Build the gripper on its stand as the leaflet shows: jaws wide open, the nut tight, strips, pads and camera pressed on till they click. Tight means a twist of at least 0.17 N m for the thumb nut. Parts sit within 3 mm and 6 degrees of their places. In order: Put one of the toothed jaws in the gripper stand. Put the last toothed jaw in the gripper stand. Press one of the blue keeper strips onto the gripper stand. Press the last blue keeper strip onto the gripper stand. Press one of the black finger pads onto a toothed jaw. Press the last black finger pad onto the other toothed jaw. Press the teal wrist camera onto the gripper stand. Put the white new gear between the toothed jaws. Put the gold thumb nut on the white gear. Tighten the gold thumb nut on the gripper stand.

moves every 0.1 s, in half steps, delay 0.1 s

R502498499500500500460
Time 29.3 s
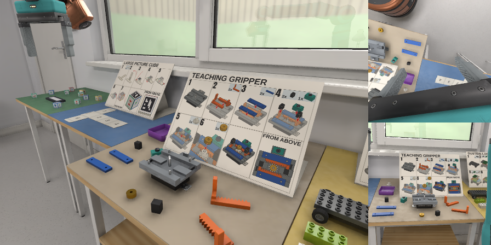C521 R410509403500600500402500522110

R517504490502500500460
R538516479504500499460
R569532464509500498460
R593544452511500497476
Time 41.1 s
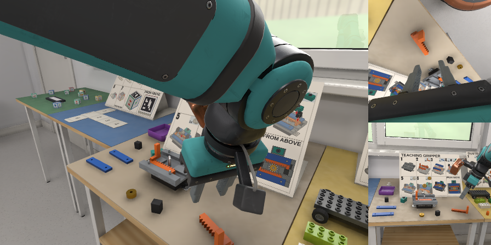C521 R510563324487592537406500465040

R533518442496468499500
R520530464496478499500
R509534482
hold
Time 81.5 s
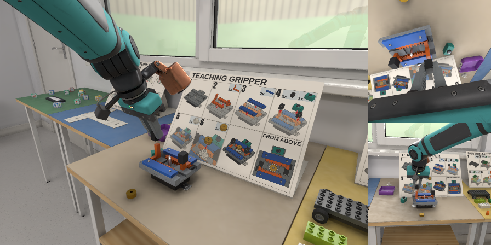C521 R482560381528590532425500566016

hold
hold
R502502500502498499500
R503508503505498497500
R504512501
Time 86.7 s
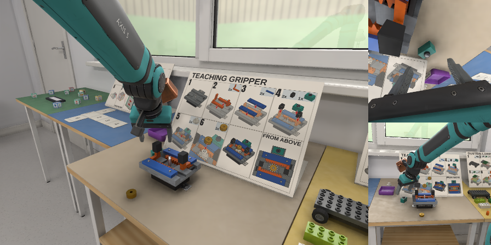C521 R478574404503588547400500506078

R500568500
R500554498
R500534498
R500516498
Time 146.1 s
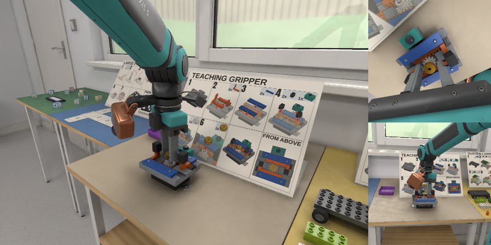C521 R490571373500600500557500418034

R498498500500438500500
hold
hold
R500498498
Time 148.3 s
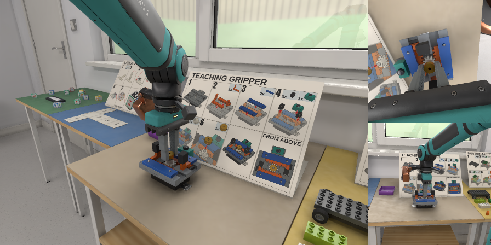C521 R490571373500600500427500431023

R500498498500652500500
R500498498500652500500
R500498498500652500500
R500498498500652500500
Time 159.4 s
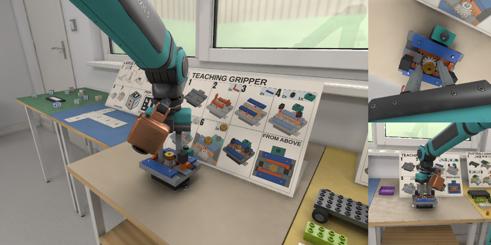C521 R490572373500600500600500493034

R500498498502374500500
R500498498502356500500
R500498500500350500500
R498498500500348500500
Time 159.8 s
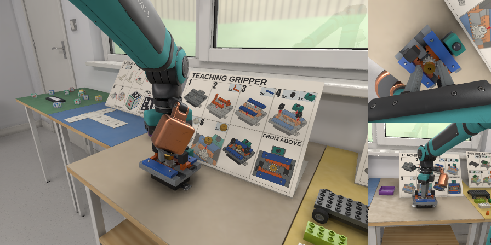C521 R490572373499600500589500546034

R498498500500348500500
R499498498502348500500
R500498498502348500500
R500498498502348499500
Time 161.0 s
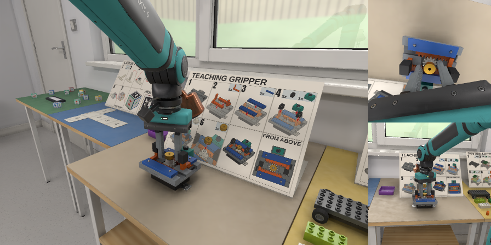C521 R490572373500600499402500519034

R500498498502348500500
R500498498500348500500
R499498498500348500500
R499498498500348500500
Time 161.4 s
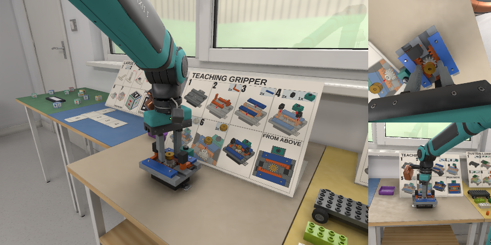C521 R490572373500600500419500441034

R499498498500348502500
R500498498500348502500
R500498500500348500500
R500498500500348500500
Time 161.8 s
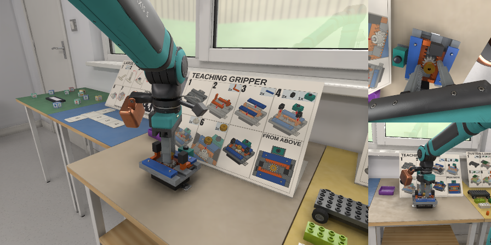C521 R490572373500600500488500401034

R500498498500348500500
R500498498500356500500
R500498498500394500500
R498498500500438500500
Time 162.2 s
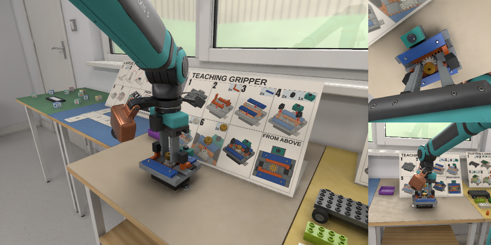C521 R490572373500600500564500423034

hold
hold
hold
hold
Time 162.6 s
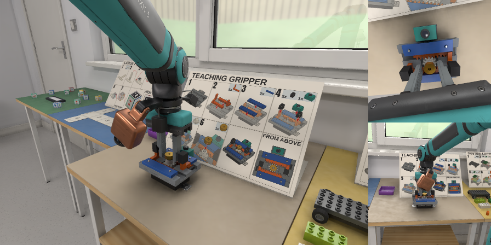C521 R490572373500600500583500444034

R500498498500500500466
hold
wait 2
R500498498500508500500
R500498498500546500500
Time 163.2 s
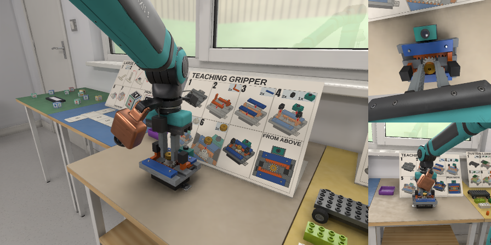C521 R490572373500600500583500444023

R500498498500590500500
R500498498500628500500
R500498498500644500500
R500498498500650500500
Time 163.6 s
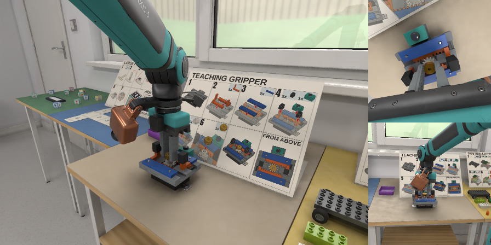C521 R490572373500600500557500418023

R500498498500652500500
R500498498498652500500
R500498498498652500500
R500498498498652500500
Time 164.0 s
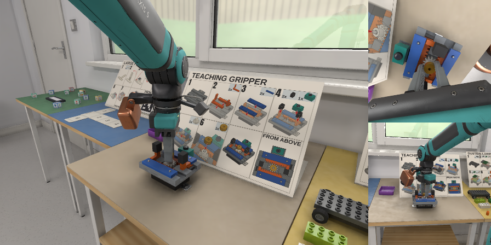C521 R490572373500600500480500402023

R500498498500652500500
R500498498500652500500
R500498498500652500500
R500498498500652500500
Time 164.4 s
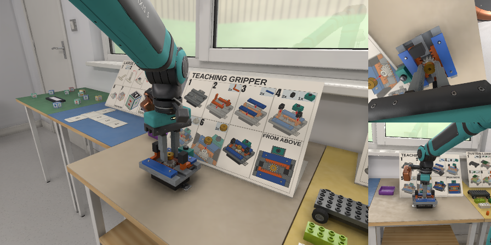C521 R490572373500600500414500448023

R500498498500652500500
R500498498500652500500
R500498498498652500500
R500498498498652500500
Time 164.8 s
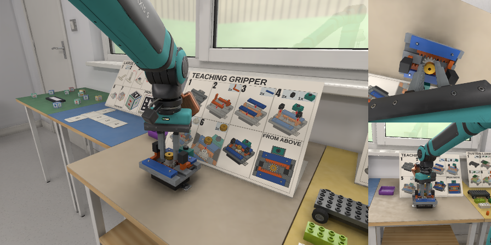C521 R490572373500600500404500527023

R500498498498652500500
R500498498500652500500
R500498498500652500500
R500498498500652500500
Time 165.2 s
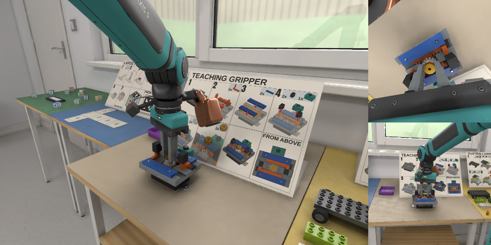C521 R490572373500600500455500589023

R500498498498652500500
R500498498500652500500
R500498498500652500500
R500498498500652502500
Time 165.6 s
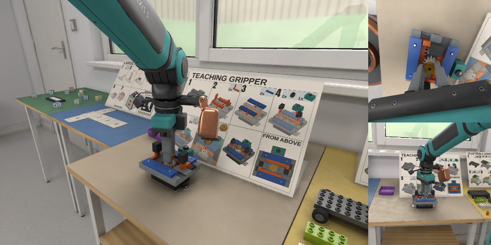C521 R490572373500600500535500594023

R500498498500652502500
R500498498500652502500
R500498498500644502500
R500498498500606502500
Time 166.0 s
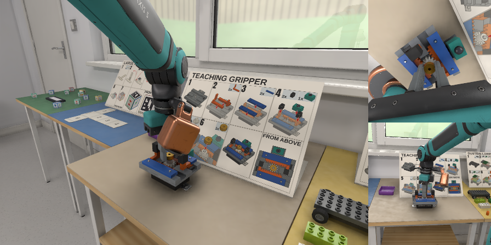C521 R490572373500600500592500539023

R500498498500562502500
hold
hold
hold
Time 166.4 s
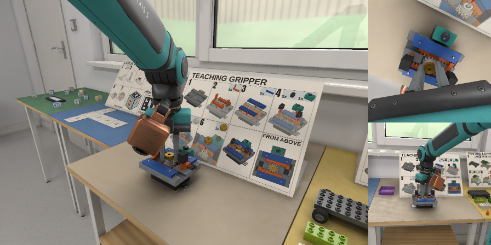C521 R490572373500600500600500493023

hold
R500498498500498500515
R500498498500498500511
hold
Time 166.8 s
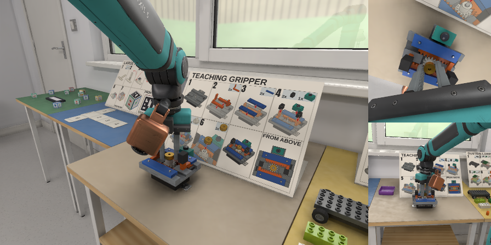C521 R490572373500600500600500492036

hold
R499498498500494500500
R499498498500456500500
R499498498500414500500
R498498500500378500500
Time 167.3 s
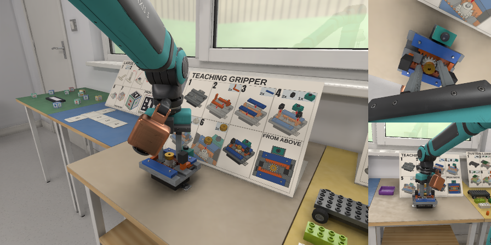C521 R490572373500600500600500497034

R500498500500362500500
R500498500500356500500
R500498498500356500500
R499496498500356500500
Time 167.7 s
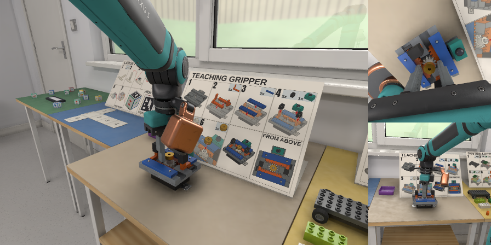C521 R490572373499600500579500561034

R499496498500356500500
R499496498502354499500
R500498498502354500500
R500498498502354500500
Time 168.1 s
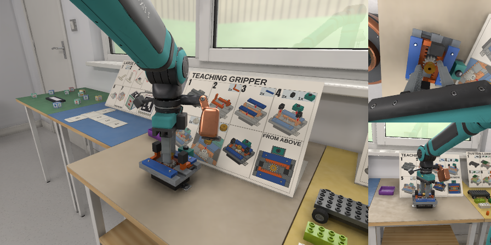C521 R490572373499600499513501599034

R500498498502356500500
R500498500502356500500
R499498498502356500500
R499498498502354500500
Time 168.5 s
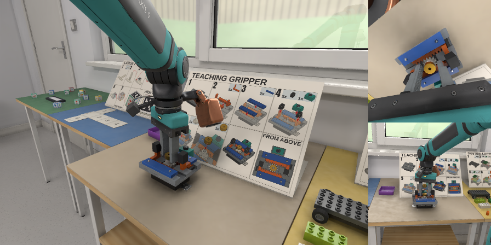C521 R490572373499600500439500579034

R499498498502354500500
R500496498502354500500
R500496500502356500500
R500498500500356500500
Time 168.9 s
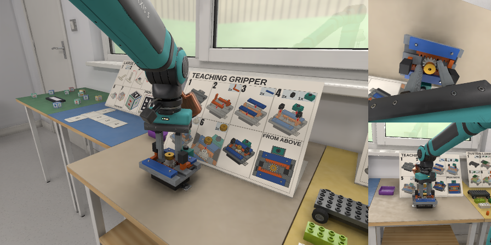C521 R490572373499600500401500513034

R500498500500356500500
R499498498500354500500
R499498498502354500500
R499498498502354500500
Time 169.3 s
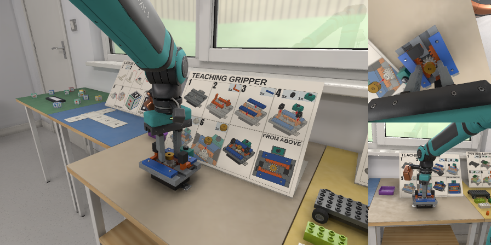C521 R490572373500600500421500439034

R500498498502362500500
R500498498500400500500
R500498498500442500500
hold
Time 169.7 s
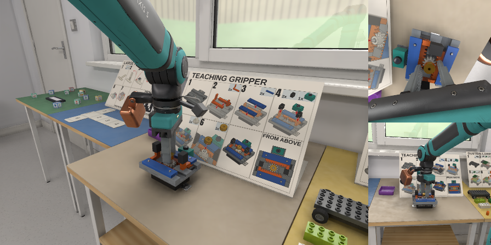C521 R490572373500600500483500402034

hold
hold
hold
R500496500500500500466
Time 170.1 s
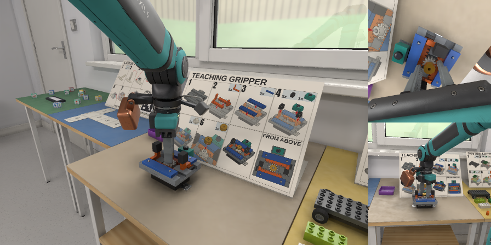C521 R490572373500600500493500400034

hold
hold
hold
R499498498500508500500
R499498498500542500500
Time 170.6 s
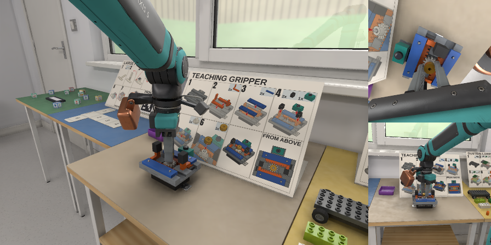C521 R490572373500600500493500400023

R499498498500584500500
R499498498500618500500
R499498498500634500500
R499498498500638500500
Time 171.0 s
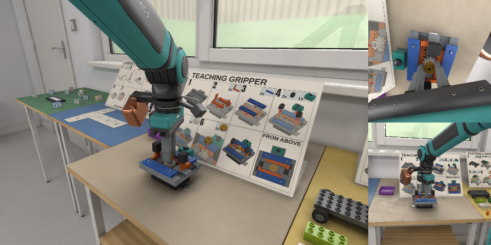C521 R490572373500600500460500408023

R499498498500640500500
R500498498500640500500
R500498498500642502500
R500498498500642502500
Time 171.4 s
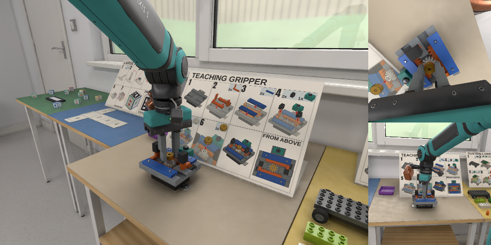C521 R490572373500600500408500460023

R500498500500642502500
R500498500500640500500
R500498500498640500500
R500498498498640500500
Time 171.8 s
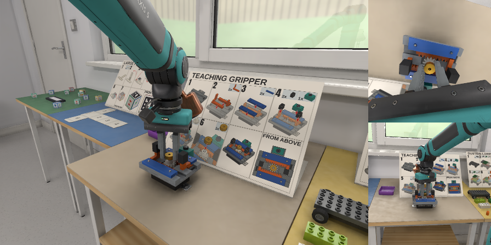C521 R490572373500600500406500535023

R500498498498642500500
R500498498500642500500
R500498498500642500500
R500498498498640500500
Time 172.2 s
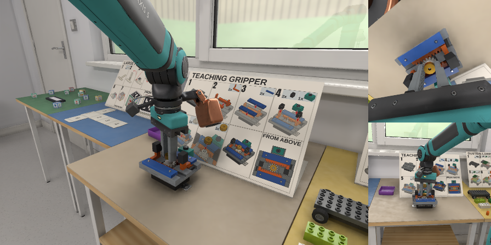C521 R490572373500600500456500590023

R500498498498640500500
R500498498498640500500
R500498498498642500500
R500498498498642500500
